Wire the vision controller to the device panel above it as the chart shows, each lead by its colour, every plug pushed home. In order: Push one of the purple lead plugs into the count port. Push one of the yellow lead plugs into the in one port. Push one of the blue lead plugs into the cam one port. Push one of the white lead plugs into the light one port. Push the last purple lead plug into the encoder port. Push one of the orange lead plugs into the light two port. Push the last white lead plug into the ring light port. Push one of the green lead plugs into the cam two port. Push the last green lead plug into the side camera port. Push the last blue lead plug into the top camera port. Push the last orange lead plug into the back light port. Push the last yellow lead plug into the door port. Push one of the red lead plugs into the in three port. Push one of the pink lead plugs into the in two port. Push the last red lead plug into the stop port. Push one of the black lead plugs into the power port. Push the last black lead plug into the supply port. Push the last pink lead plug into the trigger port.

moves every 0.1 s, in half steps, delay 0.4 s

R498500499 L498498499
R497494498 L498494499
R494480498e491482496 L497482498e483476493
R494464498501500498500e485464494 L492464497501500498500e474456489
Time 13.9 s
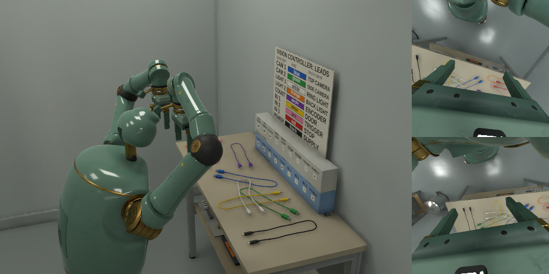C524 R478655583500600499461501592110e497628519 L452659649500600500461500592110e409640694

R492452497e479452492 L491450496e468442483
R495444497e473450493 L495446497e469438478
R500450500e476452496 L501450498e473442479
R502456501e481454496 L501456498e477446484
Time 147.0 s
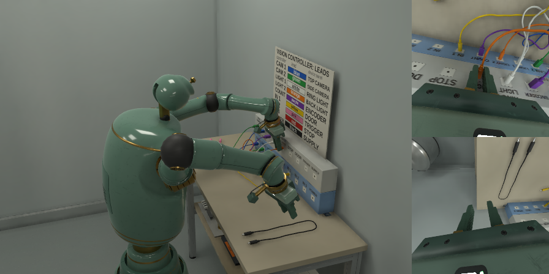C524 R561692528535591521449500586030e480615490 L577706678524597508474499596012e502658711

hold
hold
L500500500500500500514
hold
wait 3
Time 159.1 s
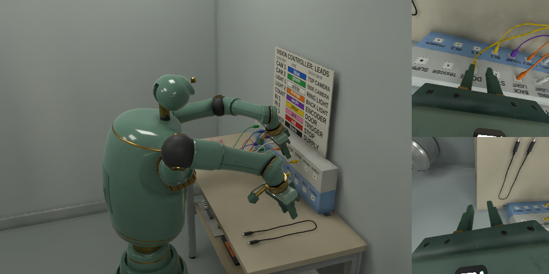C524 R561692528535591521449500586030e480615490 L579698649543590512475499597026e511657695

L396502604500554491504
L395502606499560493500
L396500604497562492500
L398500605495562491497
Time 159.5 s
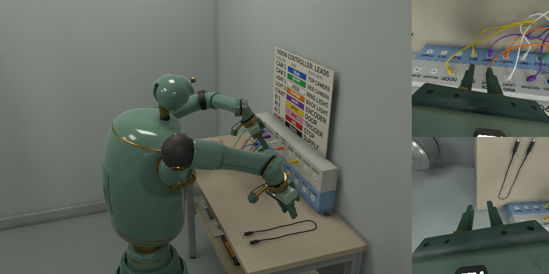C524 R561692528535591521449500586030e480615490 L558697670552586502498499600026e492660723

L398500605495562491500
L399500603495560491500
L402506600494560493500
L416530589492556494500
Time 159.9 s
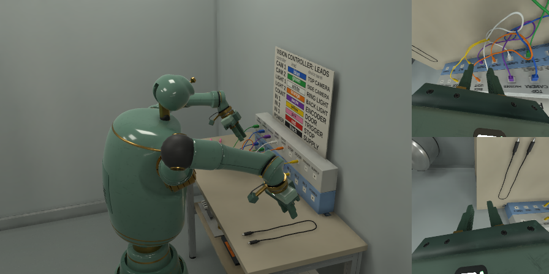C524 R561692528535591521449500586030e480615490 L535697692552582477541500591030e453667743

L431560572490550493500
L449594553490542493504
L464618539491536496500
L477620527492526498500
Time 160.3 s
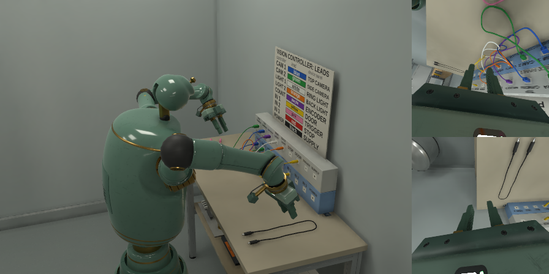C524 R561692528535591521449500586030e480615490 L514699714541578452577499564027e421662743

L483606517496518498500
L489574508498510499500
L495544502
L499520502502500501503
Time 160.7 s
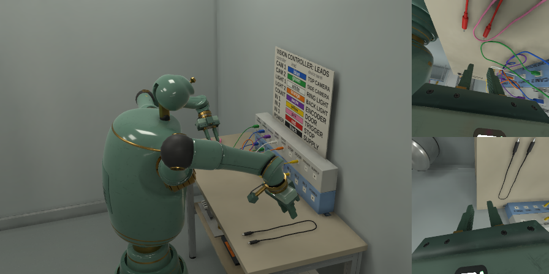C524 R561692528535591521449500586030e480615490 L504720724527571435593500538031e420663743

hold
L500498500502500501494
hold
hold
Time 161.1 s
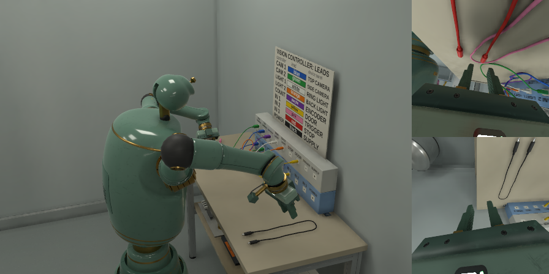C524 R561692528535591521449500586030e480615490 L502734726523569432595500532031e425668744

hold
hold
hold
L501506503
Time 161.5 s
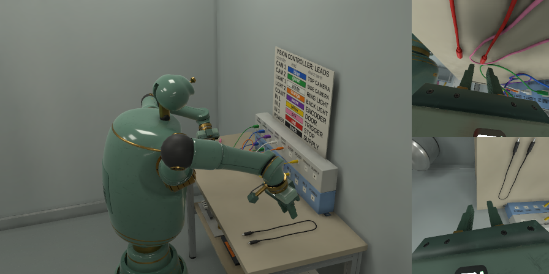C524 R561692528535591521449500586030e480615490 L502735726522570433595500532028e426668744

L503516504500500500503
L504524502
L503526504500500500496
L501520503
L500514500
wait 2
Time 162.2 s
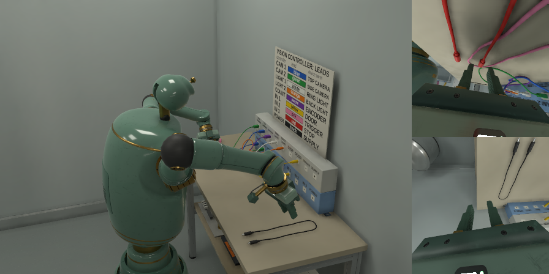C524 R561692528535591521449500586030e480615490 L503738726522570432595500531031e427670744

L500502500500500500473
hold
hold
hold
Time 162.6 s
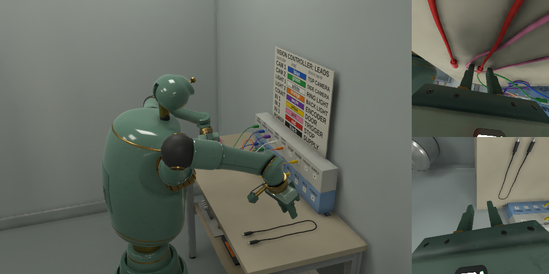C524 R561692528535591521449500586030e480615490 L503741727522570432595500531027e428671744

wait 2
L499488502
L498472504502500501500
L497452496510498502500
L497438483519494507500
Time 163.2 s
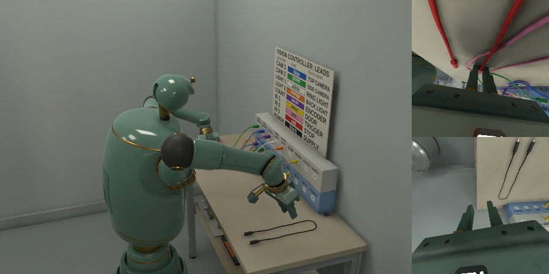C524 R561692528535591521449500586030e480615490 L503741727522570432595500531011e428671744

L500434458533488513500
L503436437545484521500
L505440427553482525500
L507446424554480527500
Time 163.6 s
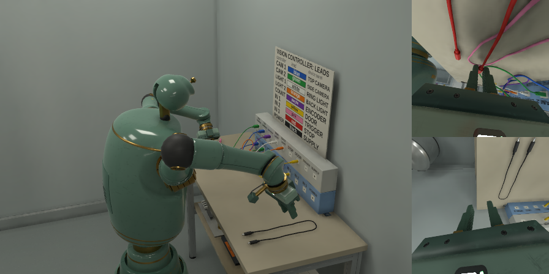C524 R561692528535591521449500586030e480615490 L503734726522574437594500533011e426668744

L509450418548478529500e607520512
L515456410545476527500
L526468397532476522500
L535482382518474513500
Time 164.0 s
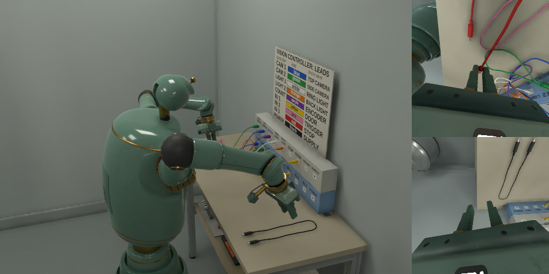C524 R561692528535591521449500586030e480615490 L503720713515594469590500544011e423664743

L541492369507472508500
L544498364501472503500
L544502364497472501500
L544502364497472501500
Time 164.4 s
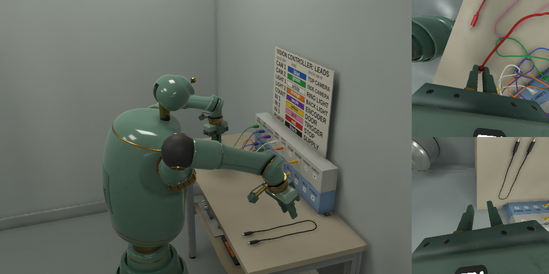C524 R561692528535591521449500586030e480615490 L508712692502600498580500560011e451667744

L545500362498472499500e610486397
L547500361496470498500e596490388
L545502362496470500500e581490383
L545502362496472500500e568490377
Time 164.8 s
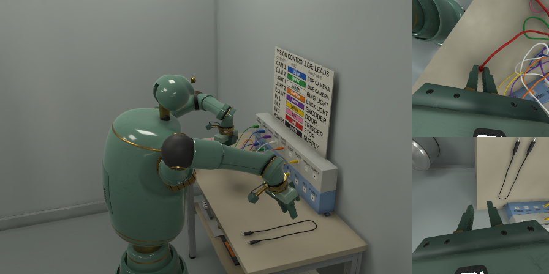C524 R561692528535591521449500586030e480615490 L518712663499600502565499576011e484662730

L546500363498472499500e555488369
L547502365498472499500e540496371
L548500373495472496500e527500376
L552502388495470491500
